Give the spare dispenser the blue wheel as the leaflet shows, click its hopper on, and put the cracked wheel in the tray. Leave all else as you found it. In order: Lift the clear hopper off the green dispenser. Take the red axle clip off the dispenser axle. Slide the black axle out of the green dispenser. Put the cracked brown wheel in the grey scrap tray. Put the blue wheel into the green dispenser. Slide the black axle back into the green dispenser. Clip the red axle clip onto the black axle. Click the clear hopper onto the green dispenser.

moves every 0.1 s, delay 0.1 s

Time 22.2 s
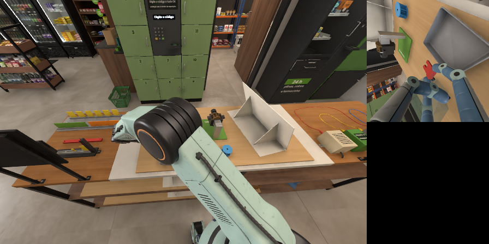C548 R476647347565568533427568504029t500528602i518508649m482508649e494550289 E496548

R443522504492480482500
R446524505492481483500
R465529504495487488500
R485534502498493495500
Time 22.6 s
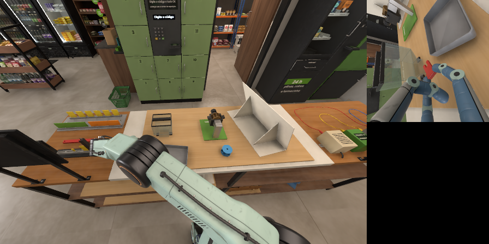C548 R450658348571554546453584473029t500528602i518508649m482508649e475586286 E496548

R495529502500497499500
R499520502
R500510501
R500503501
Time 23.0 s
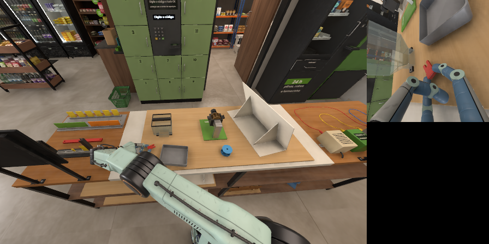C548 R448668349571552548457585471029t500528602i518508649m482508649e473596285 E496548

hold
R500500500500499500500
hold
hold
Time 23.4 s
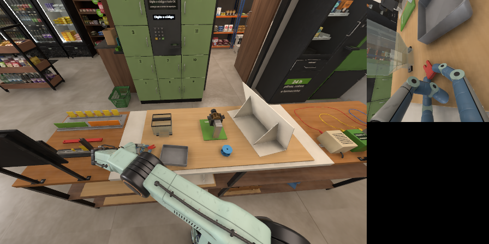C548 R447669349570552549457585470029t500528602i518508649m482508649e473595285 E496548

Ri505503500m495503500
Ri504503499m496503499
Ri504502499m496502499
Ri504503499m496503499
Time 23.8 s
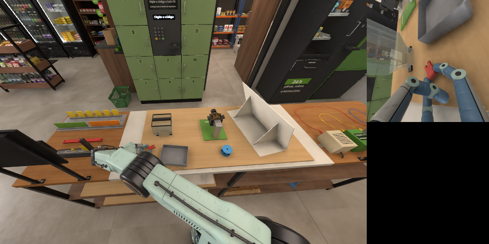C548 R447668349570552549457585470034t500528602i521511648m479510648e473595285 E496548

Ri504503499m496503499
Ri504504499m496504499
Ri505504499m496504499
Ri505504499m495504499
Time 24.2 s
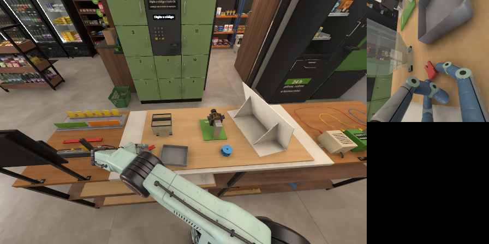C548 R447668349570552549457585470040t500528602i525513647m475513647e473595285 E496548

Ri505503500m495503500
Ri507505500m494504500
Ri507506500m493505500
Ri508507501m493506501
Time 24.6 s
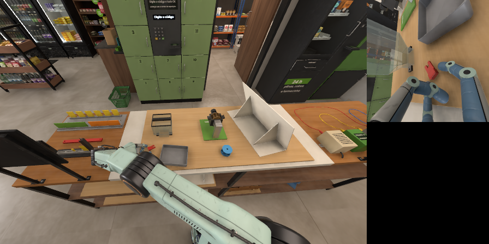C548 R447668349570552549457585470048t500528602i530516646m470516646e473595285 E496548

R499499499i508507502m493506501
R495487496500501501500i505506502m493506502
R492473493501503502500i503506501m496505501
R502461491503508506500i497499500m502499500
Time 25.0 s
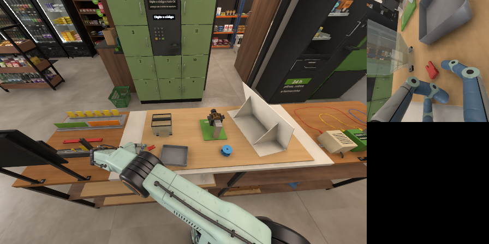C548 R447666348570553548456585471058t500528602i536521647m464521647e473594285 E496548

R520458491505514510500i496496499m505496499
R541466495507519514500i496495499m505496499
R557478498508522517500
R564485499508523518500
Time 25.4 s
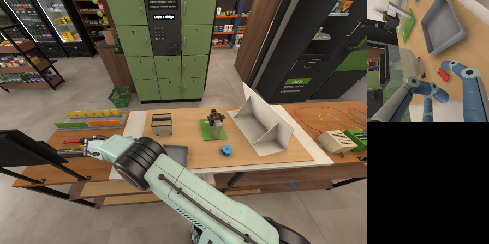C548 R457650345570561538438578490053t500528602i532519647m468519647e483564287 E496548

R565487500508524518500i499499500m501499500
R565486503508525519500
R564486508508525519500
R563485515508526519500
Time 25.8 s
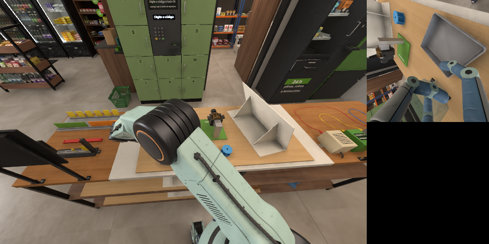C548 R485644346562575524421557523051t500528602i531518647m469518647e504540290 E496548

R560485522508526519500
R559485525509525520500
R559485527510525520500
R557485529509525519500
